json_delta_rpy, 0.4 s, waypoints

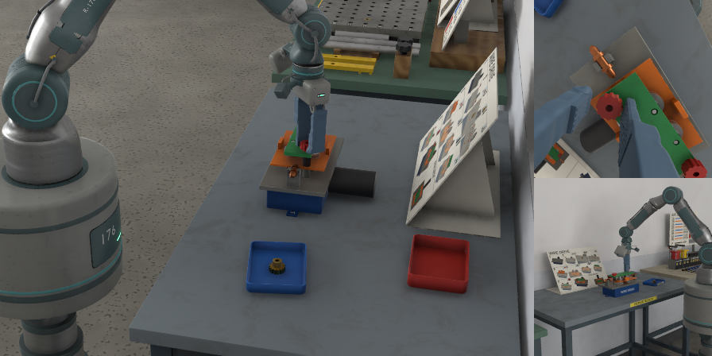R 525 215 146, 0 -1 -100, -64 77 -1, 39. Base. Camera 867 -1450 941, -22 86 -46, 97 25 2

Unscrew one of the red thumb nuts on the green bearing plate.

{"arm": {"position": {"x": 15.3, "y": 2.7, "z": 1.0}, "rotation": {"roll": 0.5, "pitch": -0.1, "yaw": -56.3}}, "base": {"forward": 0.0, "left": -0.2, "turn_left": 0.0}}
